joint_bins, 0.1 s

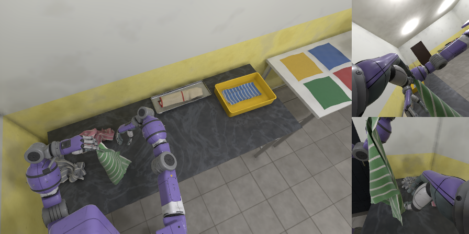R joints 96 16 -50 24 107 -96 -43, 577 -96 288, -47 35 -81, 46 88 12, 28, tips 15 25 124, 21 68 125, 4 68 125, -13 69 122. L joints 85 14 -16 73 104 -91 -41, 507 6 488, -6 -67 -74, 6 74 -67, 0, tips 14 -47 123, 21 -53 126, 4 -45 125, -12 -47 121. Torso joints 499. Base. Camera 94 -214 1308, 45 -19 -87, -38 -92 0

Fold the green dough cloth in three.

132 120 127 112 126 124 120 75 128 128 128 128 128 128 128 128 128 128 128 128 128 128 128 128 128 128 128 0 128 128 128 128 128 128 128 128 128 128 128 128 128 128 128 128
